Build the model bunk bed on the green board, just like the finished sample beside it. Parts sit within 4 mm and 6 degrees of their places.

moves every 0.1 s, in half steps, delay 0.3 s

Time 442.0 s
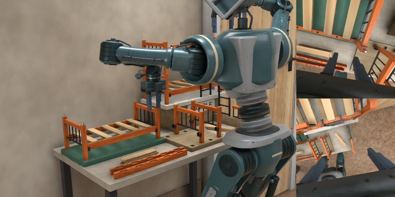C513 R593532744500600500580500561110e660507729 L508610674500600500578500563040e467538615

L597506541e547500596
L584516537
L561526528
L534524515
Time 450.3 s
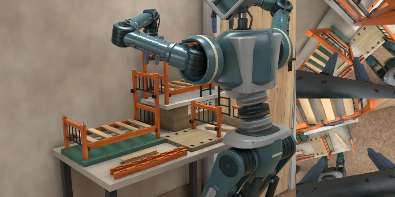C513 R593532744500600500580500561110e660508729 L503563699501600500589499454041e476524631

L535510491500538500500
L541516489500536500500
L547522490500536500500
L556530492500536500500
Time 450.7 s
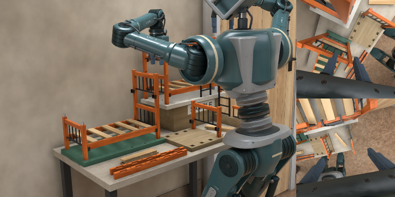C513 R593532744500600500580500561110e660508729 L510564697501600500572500430041e476525632

L564540493500536500500e511510524
L572550493500536498500e517510531
L577554496500538498500e521520541
L573554497500538500500
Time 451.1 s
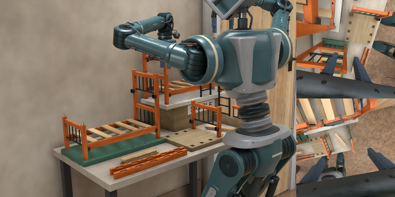C513 R593533744500600500580500561110e660508729 L523571695500600500547500412041e478527637

L569554498500536500500
L564550501500536500500
L560548502500538498500
L556544502500536498500
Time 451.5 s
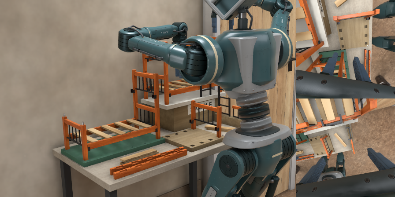C513 R593532744500600500580500561110e660508729 L539583694500600500520500402041e483532646

L552542503500536500500
L548540504500536500500
L544540505502538500500
L538536506502536500500
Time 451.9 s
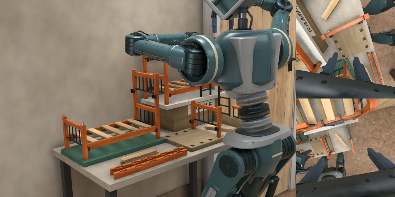C513 R593532744500600500580500561110e660508729 L550592695500600499495499400041e489537654

L536536505500536498500
L531534504500536498500
L527532502500536500500
L523530501500536500500
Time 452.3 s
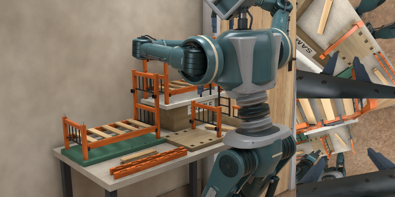C513 R593532744500600500580500561110e660508729 L559601696500600500467500406041e496542660

L519528502500536500500
L513528501500538500500
L508526500500536500500
L506520501500528500500
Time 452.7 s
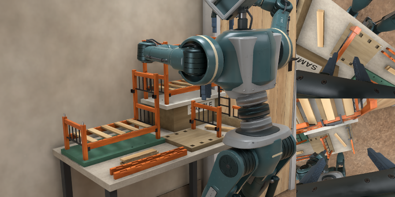C513 R593532744500600500580500561110e660508729 L566609697500600499439499421041e500546663

L504514501500522500500
hold
hold
hold
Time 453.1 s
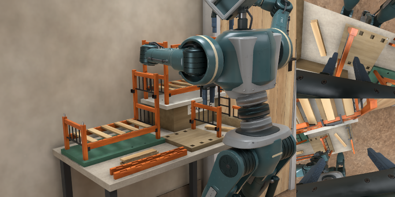C513 R593532744500600500580500561110e660508729 L567613697500600499424499435041e501549664

L498514500500500500500
L498528500
L500536500
L502538498
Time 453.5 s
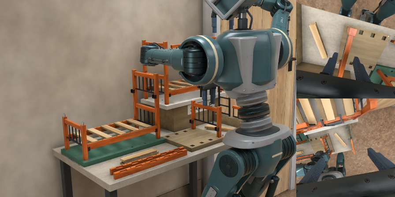C513 R593532744500600500580500561110e660508729 L567614697500600499422499438041e501549664

L500534500502502500500
L500530500
L500518500
hold
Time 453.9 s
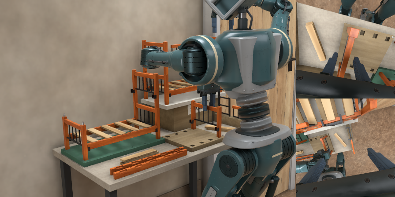C513 R593532744500600500580500561110e660508729 L567623697499600500421499438041e502554664

hold
L500500500500500500460
hold
hold
